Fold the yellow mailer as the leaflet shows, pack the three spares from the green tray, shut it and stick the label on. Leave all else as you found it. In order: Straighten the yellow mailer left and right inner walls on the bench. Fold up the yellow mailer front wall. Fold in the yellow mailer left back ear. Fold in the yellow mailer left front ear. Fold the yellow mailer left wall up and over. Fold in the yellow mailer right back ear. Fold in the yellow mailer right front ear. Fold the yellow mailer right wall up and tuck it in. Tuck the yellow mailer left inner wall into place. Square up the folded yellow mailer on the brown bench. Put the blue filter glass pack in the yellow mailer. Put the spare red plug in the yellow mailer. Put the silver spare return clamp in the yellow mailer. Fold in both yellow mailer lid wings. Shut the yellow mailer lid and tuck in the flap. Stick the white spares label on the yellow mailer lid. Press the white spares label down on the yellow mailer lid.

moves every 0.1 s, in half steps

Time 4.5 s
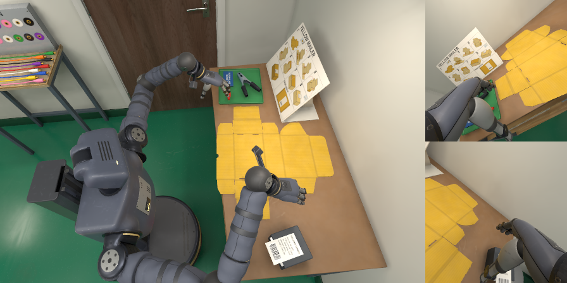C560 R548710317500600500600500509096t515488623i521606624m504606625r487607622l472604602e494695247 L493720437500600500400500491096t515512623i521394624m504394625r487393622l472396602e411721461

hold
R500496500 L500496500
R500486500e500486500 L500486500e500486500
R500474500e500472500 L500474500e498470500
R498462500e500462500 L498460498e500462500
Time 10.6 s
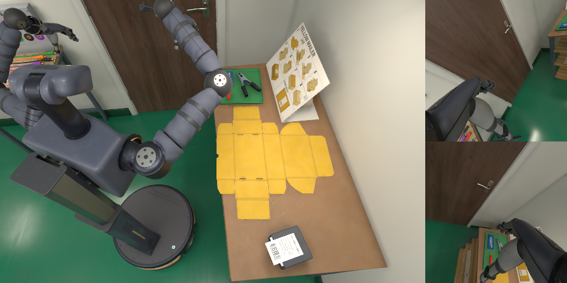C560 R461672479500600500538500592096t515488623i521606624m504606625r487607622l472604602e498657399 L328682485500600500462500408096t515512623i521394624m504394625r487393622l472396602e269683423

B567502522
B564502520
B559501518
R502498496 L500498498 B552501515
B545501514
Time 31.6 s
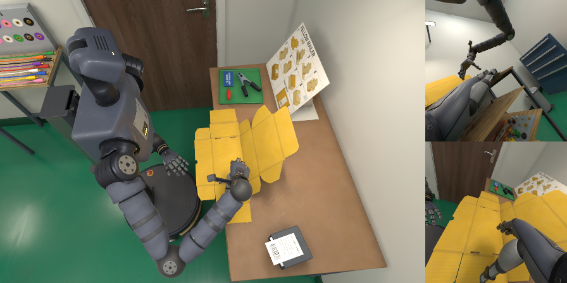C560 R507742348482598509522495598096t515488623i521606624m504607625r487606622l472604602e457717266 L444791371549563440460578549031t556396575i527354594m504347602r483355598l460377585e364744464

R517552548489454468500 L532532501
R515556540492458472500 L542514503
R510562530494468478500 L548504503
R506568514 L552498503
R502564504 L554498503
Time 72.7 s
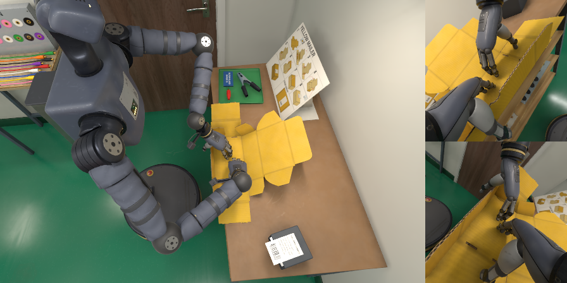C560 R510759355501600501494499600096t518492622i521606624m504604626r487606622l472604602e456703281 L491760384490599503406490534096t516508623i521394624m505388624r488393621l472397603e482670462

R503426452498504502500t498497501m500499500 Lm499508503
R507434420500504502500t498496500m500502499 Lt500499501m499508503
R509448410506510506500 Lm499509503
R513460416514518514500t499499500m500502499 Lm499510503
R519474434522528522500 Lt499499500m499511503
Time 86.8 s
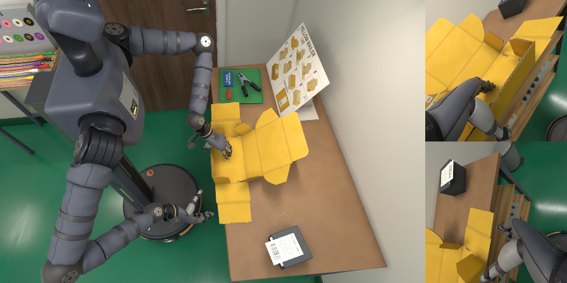C560 R481756323569524569532574442096t515488623i521604625m504606626r487607622l472604602e391685259 L491760384491599504406490533096t515508623i521394624m504393625r488393621l472397603e482670462

R530546502 Lt501500500
R540520501
R542496501
R528466502498492498500
R510444504496480496500 Lm501501501
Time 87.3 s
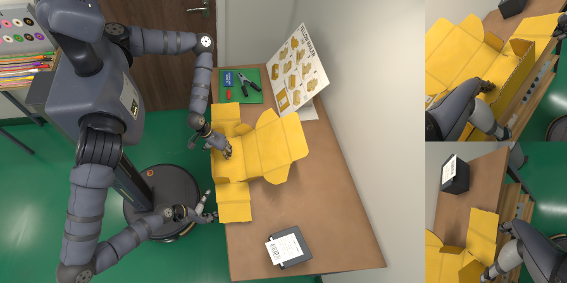C560 R489755324566524571536573442096t515488623i521604625m504606626r487607622l472604602e398688259 L491760384491599503406490533096t516508623i521394624m504393625r488393621l472397603e482670462

R506438508494466492500
R510442514496454486500i500502499
R516454518498446482500
R520466522500442482500 Lt499500500
R522474522502440482500i500503499
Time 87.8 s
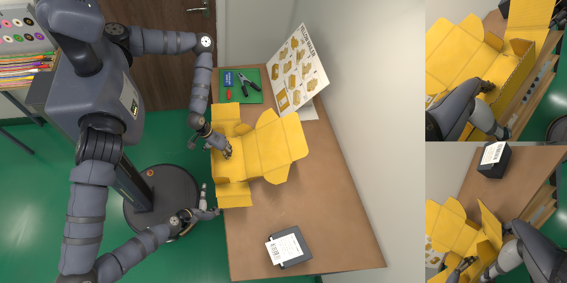C560 R490742329530519593568565465096t515488623i521604625m504606626r487607622l472604602e408675250 L491760384491599504406490533096t516508623i521394624m504393625r488393621l472397603e482670462

R526480522506440482500
R530486520510438488500i501504499 Lm500501501
R534488519512438492500
R540494519516440494500i501500500
R544502519518442496500
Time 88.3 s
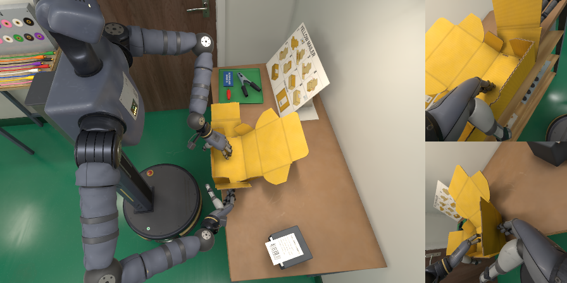C560 R496739333482509598581558510096t515488623i521608623m504606626r487607622l472604602e419687255 L491760384490599504406490533096t515508623i521394624m504393625r488393621l472397603e482670462

R552504517512458498500i501499501
R562502513506478498500i501498501 Lm501501502
R566504509500492500500
R566508509498500504500 Lm501501502
R566514515492508510500
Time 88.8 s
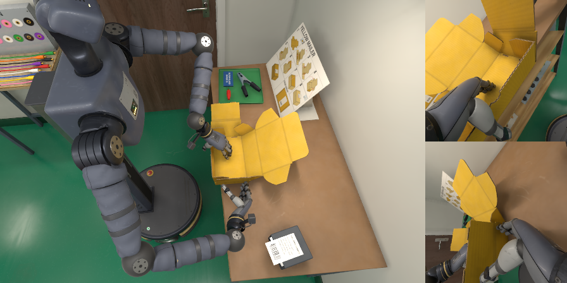C560 R513740337463504593576558528096t515488623i521606624m504606626r487607622l472604602e437698267 L491760384491599504406490533096t515508623i521394624m504393625r488393621l472397603e482670462

R564518519486512516500i501500500
R562520521484512518500 Lt500500501
R562522521484512518500
R562522523484514520500
R558520521484514518500i499500500
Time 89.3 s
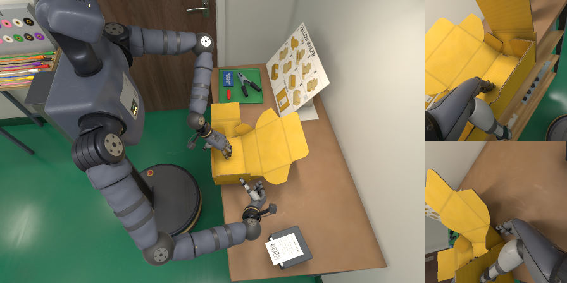C560 R529746342473511596567574510096t514487623i522605624m504606626r487607622l472604602e451699273 L491760384491600504406490533096t515509623i521394624m504393625r488393621l472397603e482670462

R536512513488508510500 Lt501499500
hold
Rt501501501
Lm500501501
hold
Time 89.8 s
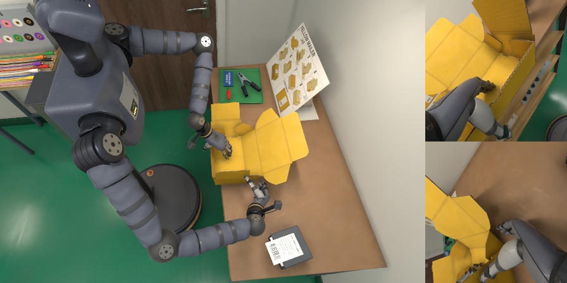C560 R532747343475514596565575506096t515488623i521605624m504606626r487607622l472604602e454698275 L491760384491600504406490533096t516508623i521394624m504394625r488393621l472397603e482670462

Lt499500500
R502504500t501501501
hold
Rl499501499
Rt501500500
Rl499502499 Lm500501502
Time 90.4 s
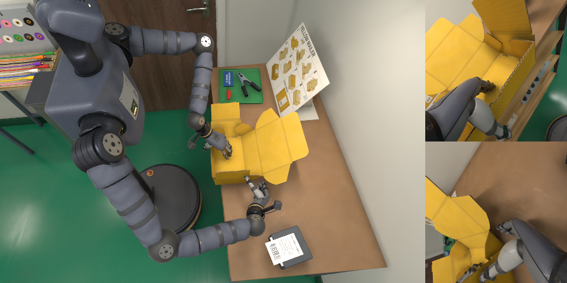C560 R532747343474514596565575506096t516488623i521605624m504606626r487607622l472602603e454698275 L491760384491599504406490533096t516508623i521394624m504394625r488393621l472397603e482670462

hold
hold
Rt500501500
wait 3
Rl499503498
Rt500501500
hold
Rl498503498 Lm501501501
Rl498504498
Rt500502500
hold
Rt500502501
R504504500t500502501l498504498 Lm500501501
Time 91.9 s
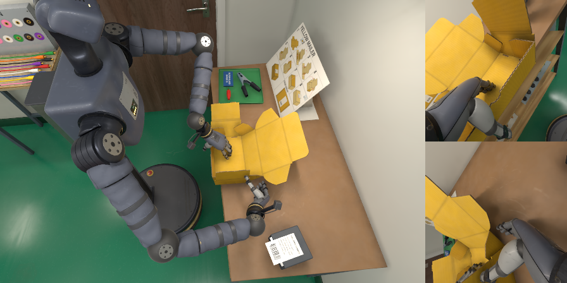C560 R532747343475514596565575506096t515489622i521605624m504606626r487607622l472604602e454698275 L491760384491600504406490533096t516508623i521394624m504393625r488393621l472397603e482670462

Rt500503501
hold
Rt501502500
Rl499503498
hold
Rl499502499
hold
hold
Rt501501500l498504498 Lm501502501
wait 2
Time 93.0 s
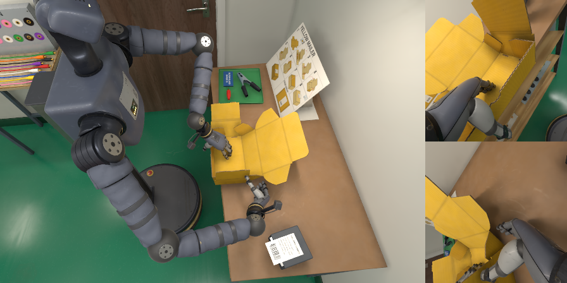C560 R532747343475514596565575506096t515492623i521605624m504606626r487607622l472604602e454698275 L491760384491599504406490533096t516508623i521394624m504393625r488393621l472397603e482670462

R500504514500502502500
R498504528t502501501l498504497
R499504536
R499502536502500500500 Lm500502502
R488500522504494492500 L498514504
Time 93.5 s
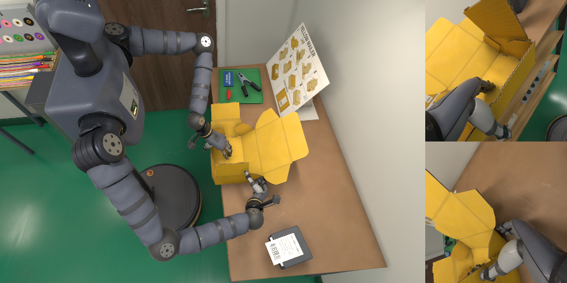C560 R532747349475514596565576505096t516492624i521605624m504606626r487607622l472604602e454699276 L491760384490599504406490533096t516508623i521394624m504393625r488393621l472397603e482670462

R478496508508488484500e484504494 L500514504
R472492498510486482500t499500500 L500514504
R472492494508488482500l500501499 L502514504
R472492494508488482500t498500499l501500500
R474492494508486480500 L502514506
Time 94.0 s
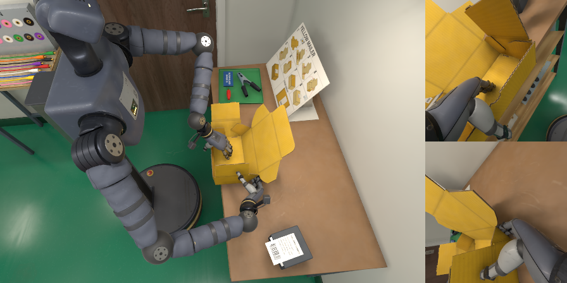C560 R524745349467512593575563518096t516492624i521606624m504607626r487608622l472604603e449701274 L492760384491599503406490533096t516508623i521394624m504396626r488393621l472397603e482670462

R474492494508486480500r500499500 Lm500499501
R476492494508488484500t499500501m500499500 L502516504m500498501
R486494498506492490500r500496501 Lm499497501
L500514506m499495501
Rt501500499m501498500r501493502 Lm499494501
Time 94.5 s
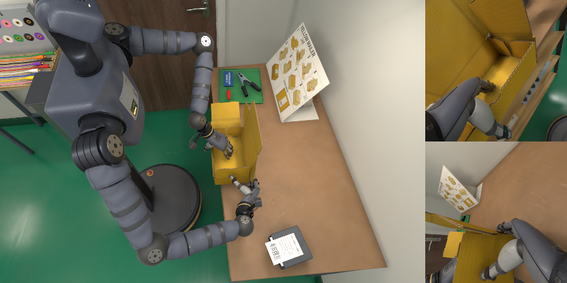C560 R519743347460513591581552528096t515492624i521606624m504608625r487611620l472604602e445702274 L493760384490599503406490534096t515508623i521394624m505398626r488393621l472397603e482670462

R500502502t501500499 Lm499493500
Rm500497500r501492502
Rm500498500r501492502 Lm498492500
Rr501491503 Lm498491500
hold
